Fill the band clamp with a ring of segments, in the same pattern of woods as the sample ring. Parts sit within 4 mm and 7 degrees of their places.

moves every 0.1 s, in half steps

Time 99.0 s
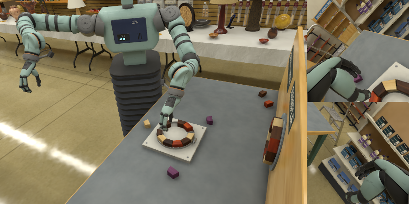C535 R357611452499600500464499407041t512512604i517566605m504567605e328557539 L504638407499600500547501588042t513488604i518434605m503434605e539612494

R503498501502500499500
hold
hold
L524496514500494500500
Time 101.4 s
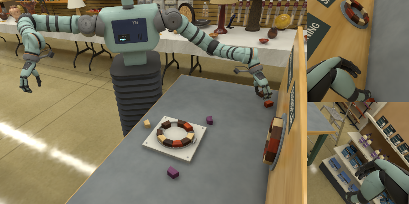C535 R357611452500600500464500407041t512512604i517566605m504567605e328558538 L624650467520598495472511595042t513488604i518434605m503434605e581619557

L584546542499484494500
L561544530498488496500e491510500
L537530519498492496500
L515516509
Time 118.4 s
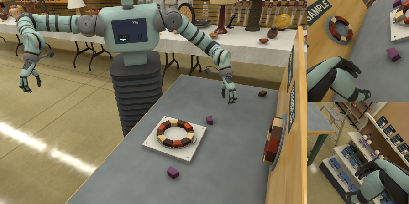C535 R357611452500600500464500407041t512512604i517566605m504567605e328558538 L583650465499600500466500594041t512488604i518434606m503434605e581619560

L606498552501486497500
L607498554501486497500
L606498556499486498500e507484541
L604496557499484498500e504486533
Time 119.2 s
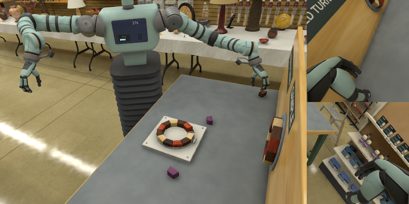C535 R357611452500600500464500407041t512512604i517566605m504567605e328558538 L629651490499600500446500584041t512488604i518434606m503434605e584611576

L563538540501490497500
L543534527501494497500
L522522516500496500500
L508508508
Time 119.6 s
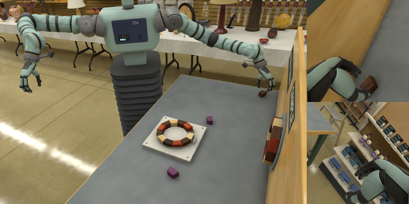C535 R357611452500600500464500407041t512512604i517566605m504567605e328558538 L640659497499600500442500581041t512488604i518434606m503434605e584612575

hold
hold
hold
hold
L497498499
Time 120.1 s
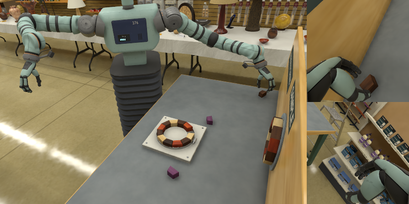C535 R357611452500600500464500407041t512512604i517566605m504567605e328558538 L640659497500600500442500581041t512488604i518434606m503434605e584613575

hold
L498496501
hold
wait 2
L498514501t501494500i500506500m500506500
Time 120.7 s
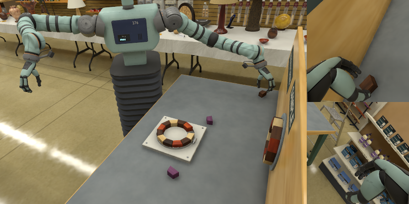C535 R357611452500600500464500407041t512512604i517566605m504567605e328558538 L639659497500600500442500581041t512488604i518434606m503434605e584613575

L498530501501500497500t501488500i500511500m500511500
L498526501t500488500i500513500m500512500
L500514500t500497500i499502500m500501500
Lt500492498i499506498m500502499
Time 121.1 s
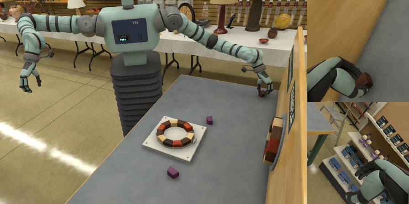C535 R357611452500600500464500407041t512512604i517566605m504567605e328558538 L639665497501600501442500581024t513479605i518443606m503443605e582615574

L499500503t502483495i499510497m500504498
Lt502479493i500514495m500507497
Lt502481494
Lt502481494i499514496m500507498
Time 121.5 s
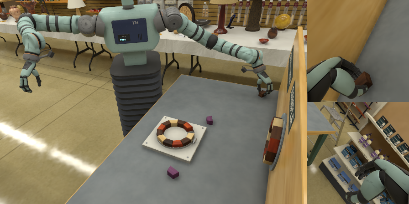C535 R357611452500600500464500407041t512512604i517566605m504567605e328558538 L639665497501600501442500581020t513476604i518445605m503444604e582615574

L498494501
L498484501
L495470498t502480493
L476452484498494501500
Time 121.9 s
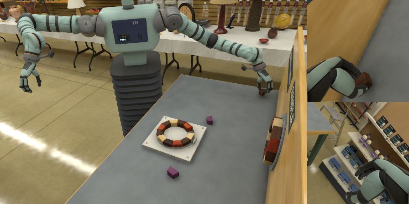C535 R357611452500600500464500407041t512512604i517566605m504567605e328558538 L639662497501600501442500581020t513477604i517445605m503444605e583614575

L451442469498486501500
L424446452500480500500e499506487
L405456437501476502500e494518467
L398474431501474502500e489526450
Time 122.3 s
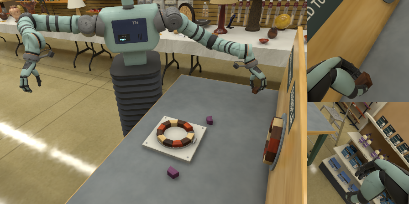C535 R357611452500600500464500407041t512512604i517566605m504567605e328558538 L621651484501600501429500570020t513476604i517444605m503444605e583615572

L398490431500474500500e482534438
L398496431498474501500e474540426
L399498433499474503500e466544417
L399498435501474502500e453544407
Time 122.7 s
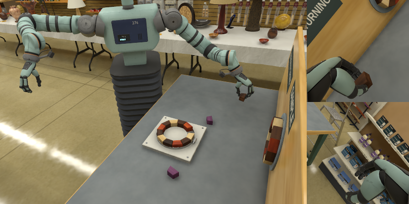C535 R357611452500600500464500407041t512512604i517566605m504567605e328558538 L598651468500600500416500554020t513476604i517444605m503444605e577624556

L399496433500474500500
L399496433500474500500
L399498435500476500500
L399496435500476500500
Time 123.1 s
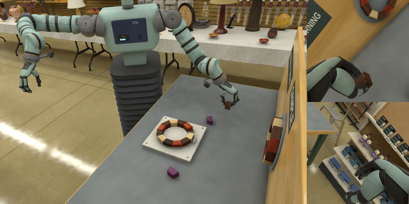C535 R357611452500600500464500407041t512512604i517566605m504567605e328558538 L578651454501600501408500539020t513476604i517444605m503444605e561632534

L399496435500474500500
L399498435500474500500e404494411
L399498435498474501500e409480418
L401498434498474501500e408468420
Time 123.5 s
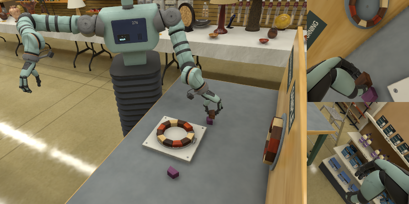C535 R357611452500600500464500407041t512512604i517566605m504567605e328558538 L556651439500600501402500519019t513476604i517444605m503444605e539632514

L402498436500476500500e412456423
L412498445500478500500t501481493i500514495e427450434
L427498453498480501500
L448500466498486501500
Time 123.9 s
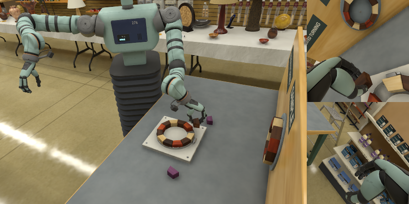C535 R357611452500600500464500407041t512512604i517566605m504567605e328557538 L534651424501600501400501500020t512477604i517445605m503444605e522621498

L469504479498492501500
L485502491
hold
L503498503
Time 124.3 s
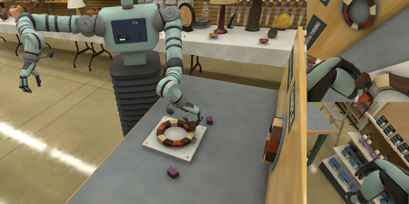C535 R357611452500600500464500407041t512512604i517566605m504567605e328557539 L531652422500600500400500498020t512477604i517445605m503444605e519617495

hold
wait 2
L503498503
L506498504
hold
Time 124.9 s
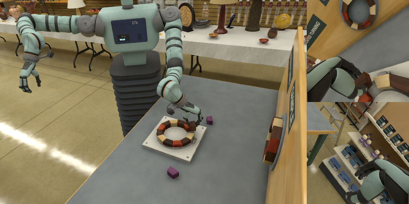C535 R357611452500600500464500407041t512512604i517566605m504567605e328557539 L531652422500600500400500498020t512477604i517445605m503444605e519617495

hold
hold
L501514502500498500500
L498528501498496501500
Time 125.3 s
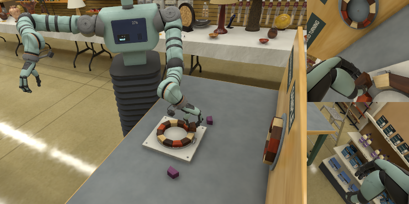C535 R357611452500600500464500407041t512512604i517566605m504567605e328557539 L531654422500600500400500497020t512477604i517445605m503444605e520617495

L495522502
L490514502
L493512503
L500512504
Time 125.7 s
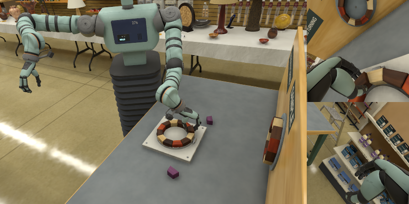C535 R357611452500600500464500407041t512512604i517566605m504567605e328557539 L530659422500600500400500496020t512477604i517445605m503444605e519617495

L502512504
L503512503
hold
hold
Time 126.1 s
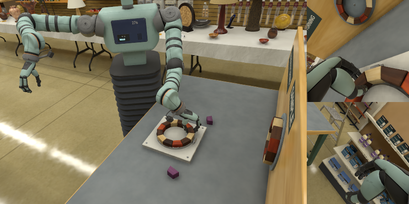C535 R357611452500600500464500407041t512512604i517566605m504567605e328557539 L530661422500600500400500496020t512477604i517445605m503444605e519618496

hold
hold
L501498502e518490492
Le534484487
Le537482486
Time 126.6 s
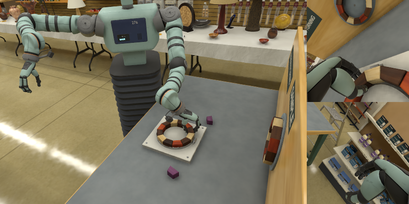C535 R357611452500600500464500407041t512512604i517566605m504567605e328557538 L530661422501600500400501496020t512477604i517445605m503444605e523616495

Le537480484
Le534474483
Le532470484
Le531466482
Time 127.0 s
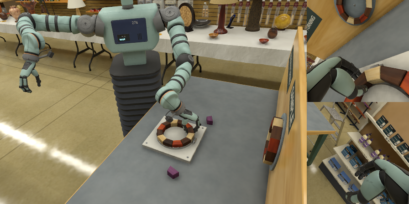C535 R357611452500600500464500407041t512512604i517566605m504567605e328557539 L530661422501600499400501496020t512477604i517445605m503444605e531611492

Le526462480
L501498502e520458480
Le515454480
Le511452480
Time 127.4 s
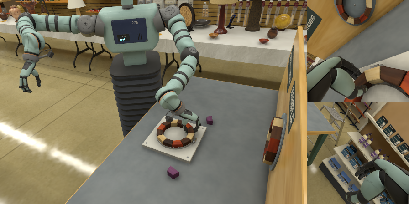C535 R357611452500600500464500407041t512512604i517566605m504567605e328557539 L530661422501600499400501496020t512477604i517445605m503444605e537602488

Le506452480
Lt502485496i500510497m500505498e501456482
L503498503t501495499i500503499m500502499
Lt500501500i500499500m500499500
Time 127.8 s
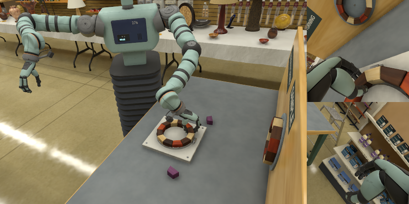C535 R357611452500600500464500407041t512512604i517566605m504567605e328557539 L530661422500600499400500496020t512477604i517445605m503444605e538593485

Lt500501500i500499500m500498500
Lt500501500i500498500m500498500
Lt500502500i500498500m500497500
Lt500506500i500494500m500495500
Lt501509500i500491500m500492500
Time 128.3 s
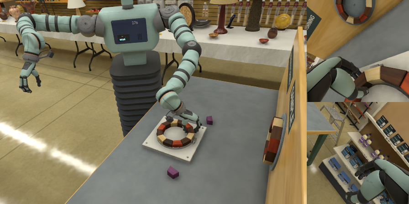C535 R357611452500600500464500407041t512512604i517566605m504567605e328557539 L530661422500600500400500496030t512482604i517440605m503439605e538594485

hold
hold
hold
hold
L502492504
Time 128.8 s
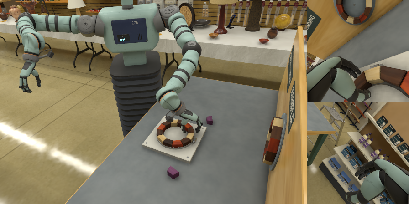C535 R357611452500600500464500407041t512512604i517566605m504567605e328557539 L530661422500600500400500496042t513488604i517433605m503434605e538594485

L502476504
L497458503e507466490
L481454506e490418476
L466456513e466388471
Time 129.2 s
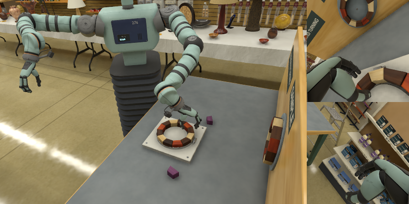C535 R357611452500600500463500407041t512512604i517566605m504567605e328557539 L527654422500600499400500497042t513488604i517433605m503434605e539584482

L452446521503500501500e441376476
L437430526503500501500e422374486
L431424528502498499500e421394500
L429424527e422414510
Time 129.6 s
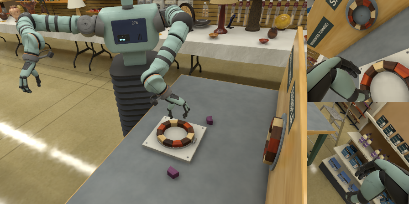C535 R357611452500600500464500407041t512512604i517566605m504567605e328557539 L514641427500600500400500496042t513488604i517433605m503434605e525557479

L436432524e429432514
L446444522e447452514
L459464516e461474511
L474482509e468488507
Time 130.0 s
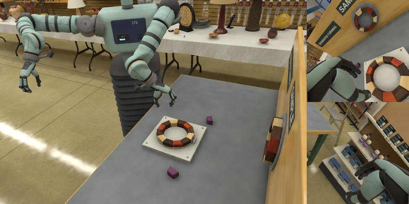C535 R357611452500600500464500407041t512512604i517566605m504567605e328557538 L502629431500600500400500496042t513488604i517433605m503434605e513545482

L487492506
hold
hold
hold
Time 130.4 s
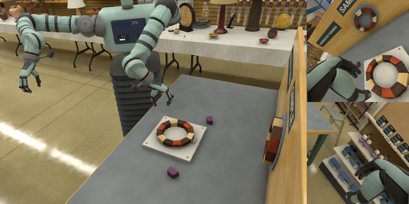C535 R357611452500600500464500407041t512512604i517566605m504567605e328557538 L500629431500600500400500496042t513488604i517433605m503434605e511544483

hold
hold
hold
hold
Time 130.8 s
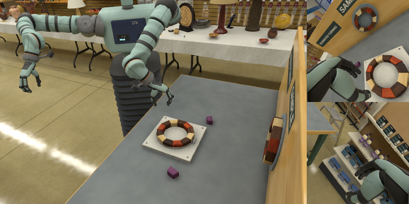C535 R357611452500600500464500407041t512512604i517566605m504567605e328557539 L500629431500600500400500496042t513488604i517433605m503434605e511544483

hold
hold
hold
hold
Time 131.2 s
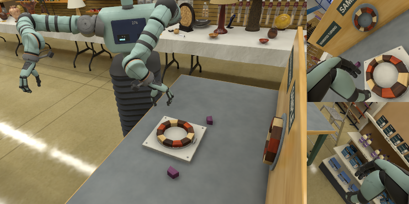C535 R357611452500600500464500407041t512512604i517566605m504567605e328557539 L500629431500600500400500496042t513488604i517433605m503434605e511544483

done
